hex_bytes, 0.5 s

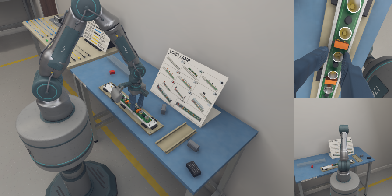R -69 808 887, -9 99 -8, -77 -12 -63, 35. Base. Camera 853, 1 64 77, 100 -1 0

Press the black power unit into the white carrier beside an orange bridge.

80483578D8008008009B7800800800
